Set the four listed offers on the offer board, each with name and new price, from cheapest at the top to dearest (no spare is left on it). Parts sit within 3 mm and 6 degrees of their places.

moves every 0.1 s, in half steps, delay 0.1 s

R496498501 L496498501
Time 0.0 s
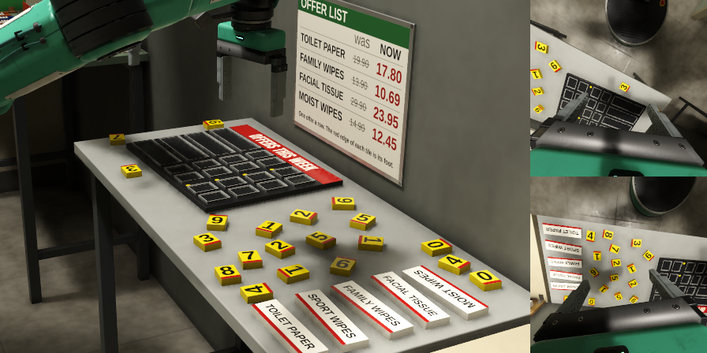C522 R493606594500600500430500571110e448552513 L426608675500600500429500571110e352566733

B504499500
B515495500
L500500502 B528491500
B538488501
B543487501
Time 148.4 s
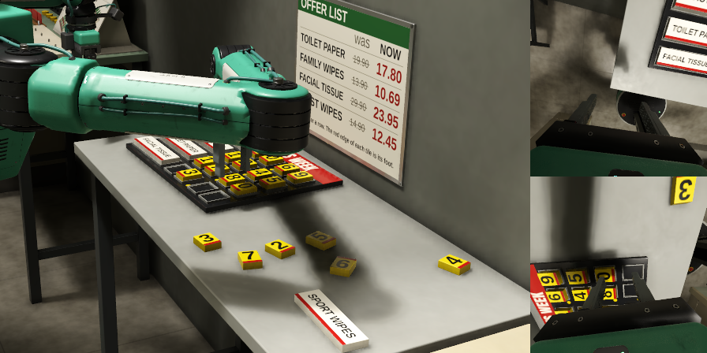C522 R485658650499600501420500440049e501599557 L396640741500600500550500413080e308594772

R555508374500494498500
R553518375498494500500
R553524379498494500500
R546526394498494498500
R537524414
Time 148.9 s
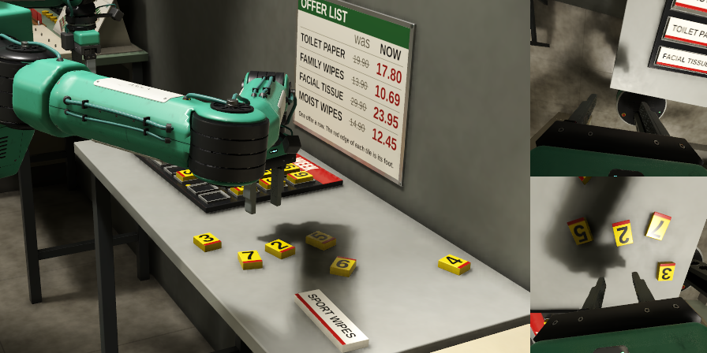C522 R500662615499600501424500435049e484597523 L396640741500600500550500413080e308593772

R524518441500498498500
R514510465500498498500
R505504483
hold
R498498500500500500500
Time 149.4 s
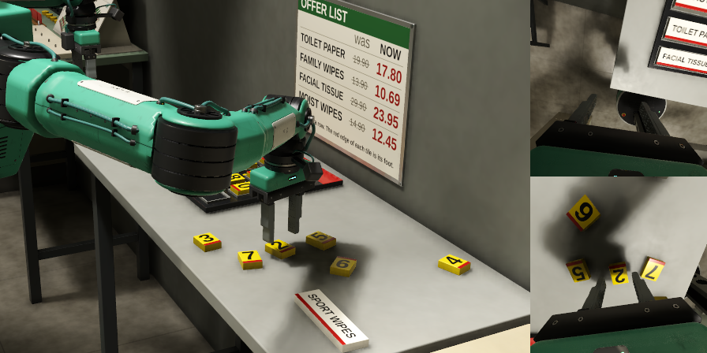C522 R507667600500600500426500433049e476596513 L396640741500600500550500413080e308593772

hold
R498500500
R498510500
R496522499
R496526499
R498522498
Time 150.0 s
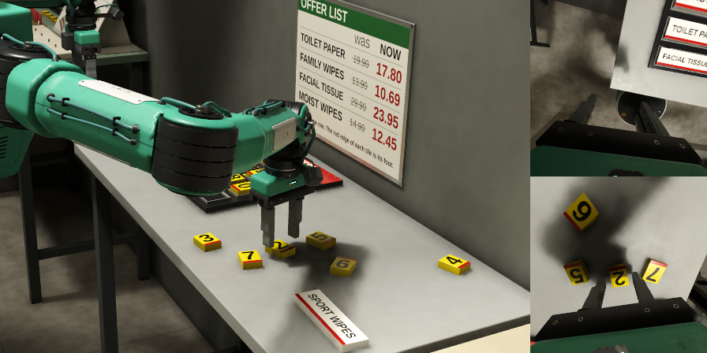C522 R507671600500600500426500433049e476596514 L396640741500600500550500413080e308593772

R498512500
R498504500500498500475
hold
hold
hold
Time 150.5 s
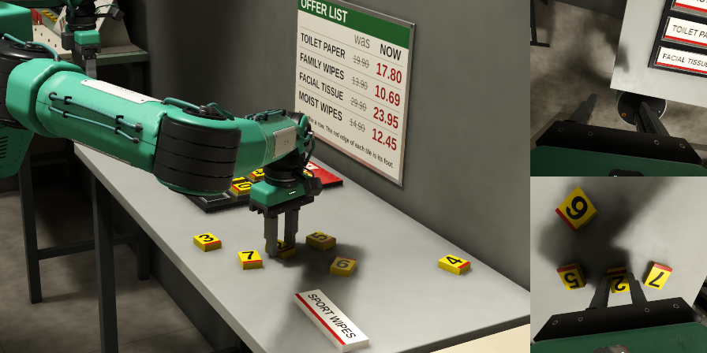C522 R507673600500600500427500432033e477596514 L396640741500600500550500413080e308593772

R498496498
R498482498
R496466503500502500500
R490452512500508500500
R482442526500514500500
R468444548498526500500
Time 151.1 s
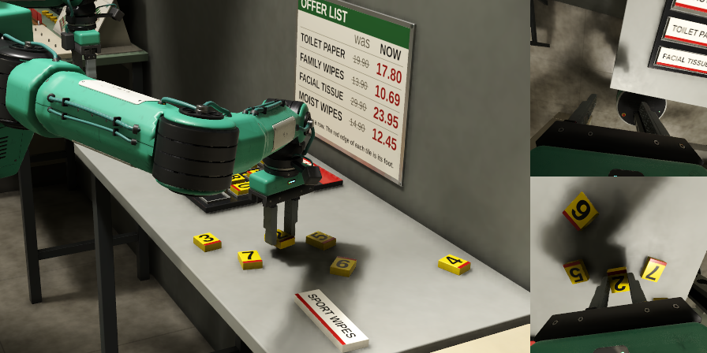C522 R506667601500600501425500434033e476596514 L396640741500600500550500413080e308593772

R456452571498542500500
R442470594500554500500
R432488610500562502500e568504595 Le502500498
R427498615500568502500e570502615
R426498617500570500500e565504624
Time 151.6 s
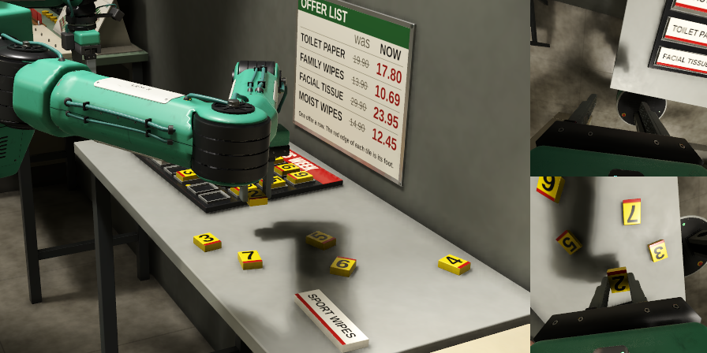C522 R493657623500600500404500471033e489598530 L396640741500600500550500413080e308593772

R425498615500568500500e556508632
R428496617500568502500e546508640
R426502617502570502500e534506644
R426506617502570502500
R427510615500568502500
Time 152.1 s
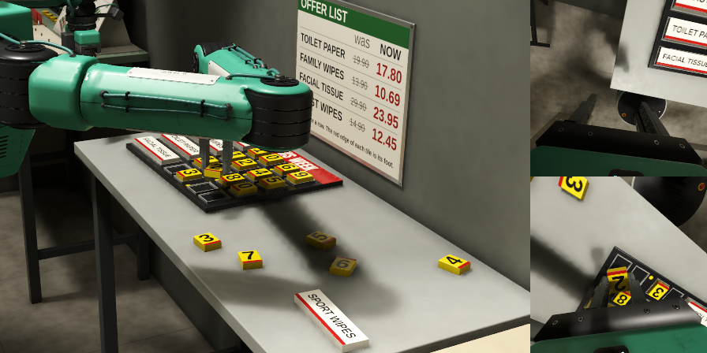C522 R473657656500600500407500537033e503599568 L396640741500600500550500413080e308594772

R431516612500566500500
R439520598502558500500
R449518580502548502500e484514594
R467512553502534502500
R481508530502522500500
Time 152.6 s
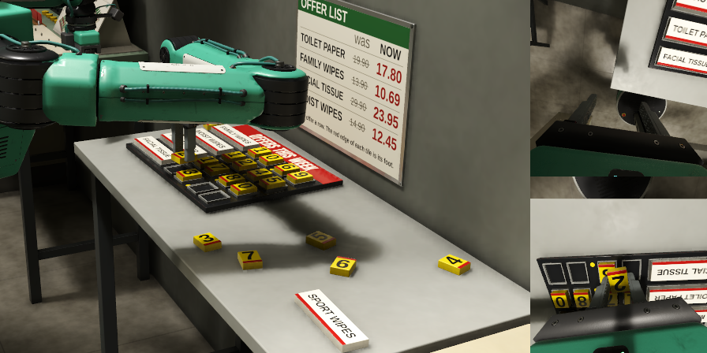C522 R455662686500600500444500583033e501603607 L396640741500600500550500413080e308594772

R492504512
hold
hold
hold
hold
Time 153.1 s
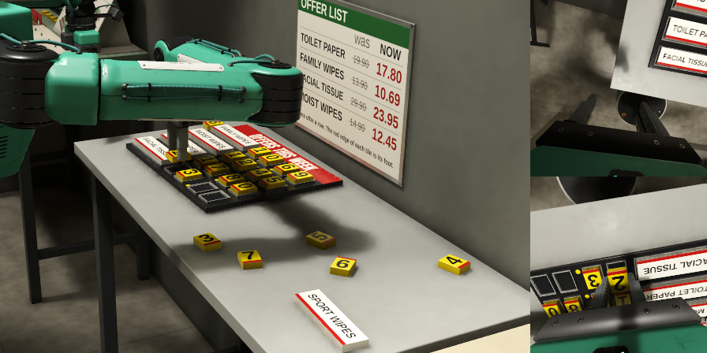C522 R453663689500600500450500586033e501604609 L396640741500600500550500413080e308594772

hold
R500510498498500500500
R499522496
R499524496500500498500
R500520498
R498514498
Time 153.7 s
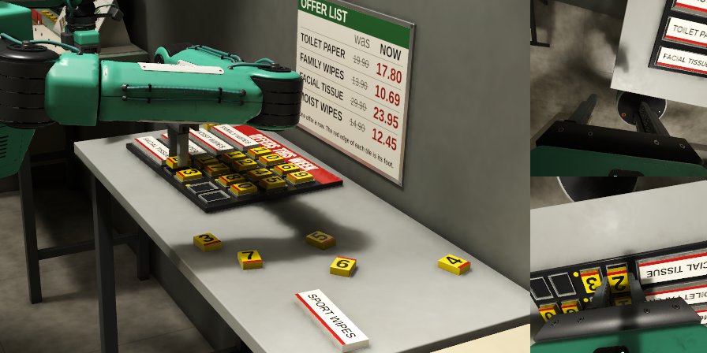C522 R453668689501600499450501586033e500607609 L396640741500600500550500413080e308594772

R498508498
hold
R500500498500500500510
R500500498500500500509
hold
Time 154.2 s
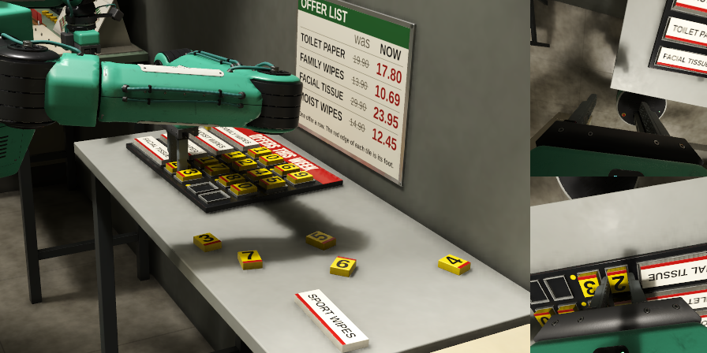C522 R453669689501600499450501586035e500607609 L396640741500600500550500413080e308594772

hold
R500496498
R500482498
R501468496
R506460487500502500500
R516458475500506500518
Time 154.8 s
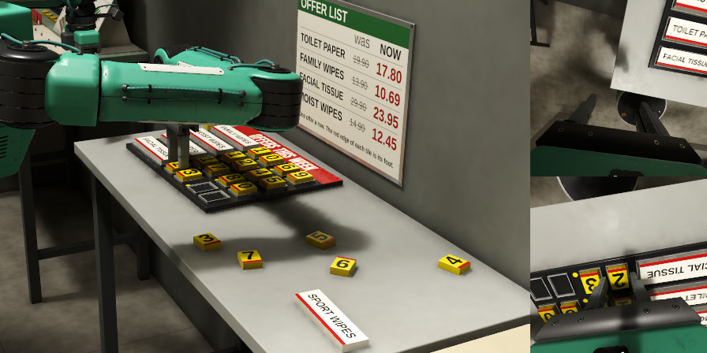C522 R453666689501600499450501586042e501606609 L396640741500600500550500413080e308594772

R535462455500510500500
R551472432500516500500e514480422
R565486411500522500500e513486394
R575494399500524500500e508496373
R580498394500526500500e498494366
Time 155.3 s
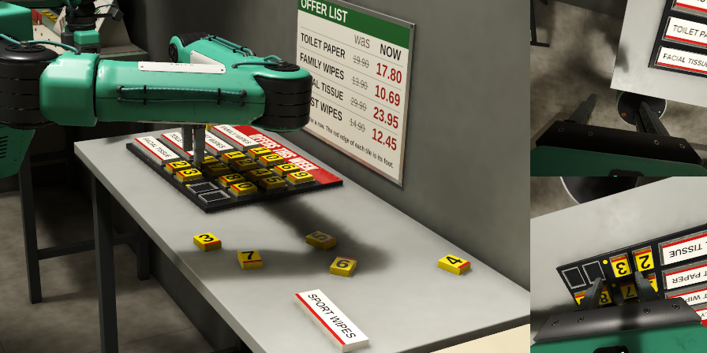C522 R465658674501600499461501592060e504601590 L396640741500600500550500413080e308594772

R582500392500526500500
R580498394500526500500
R580498394500528500500
R580498394498528500500
R580498394498526500500
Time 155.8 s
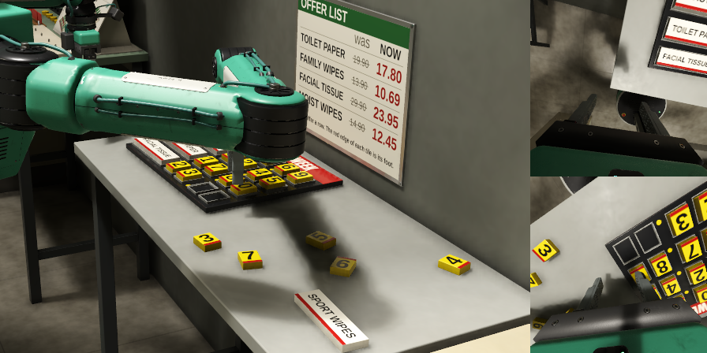C522 R487658644500600500486500599060e499600552 L396640741500600500550500413080e308594772

R582498394500526498500
R582500394500526498500
R580502394500526500500
R579508394500526500500
R579516396500526498500
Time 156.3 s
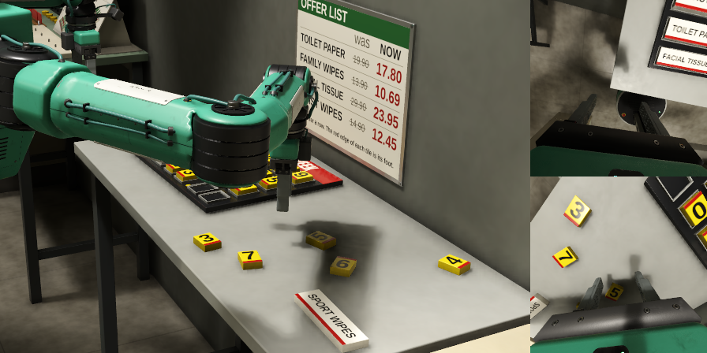C522 R510658615499600500511500599060e485598524 L396640741500600500550500413080e308594772

R577522399498526498500
R569526410498524498500
R556526425500518500500
R535518449500512500500
R519508472500508498500
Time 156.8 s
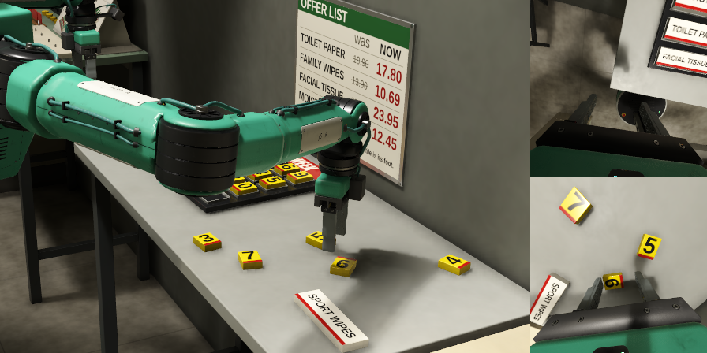C522 R530665588499600500533500594060e476596514 L396640741500600500550500413080e308594772

R508502488
hold
hold
R498496500
hold
hold
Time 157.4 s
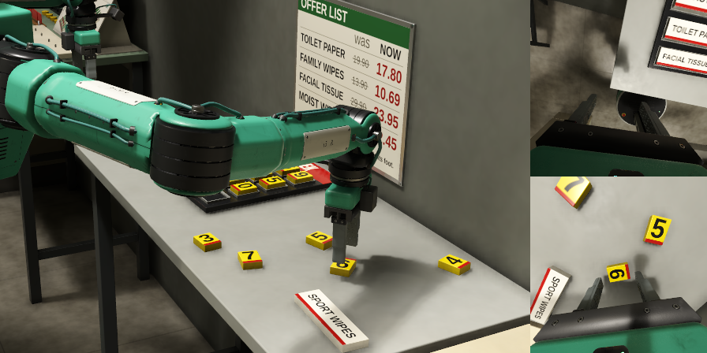C522 R533667584500600500537500593060e475596513 L396640741500600500550500413080e308594772

R496496503
R494496503
hold
hold
R496512501
R494526501500498500500
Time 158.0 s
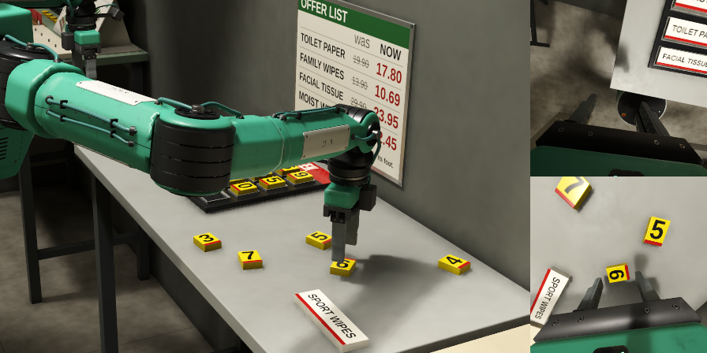C522 R533666585500600500537500593060e475596513 L396640741500600500550500413080e308594772

R496528501
R496522501500498500500
R496512501
R496504501500500500474
hold
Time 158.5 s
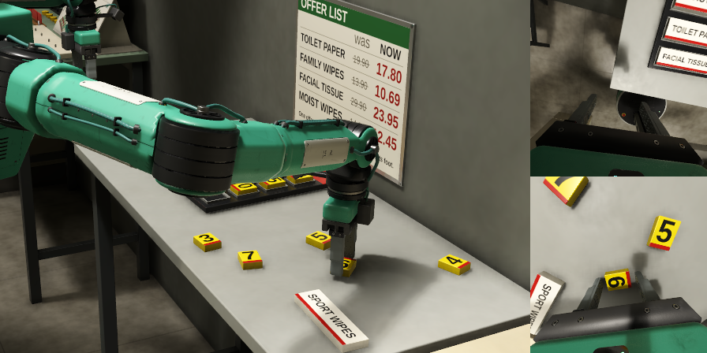C522 R533673585500600500535500594060e476596514 L396640741500600500550500413080e308594772

hold
hold
R498494498
R498482498
R496466501500498498500
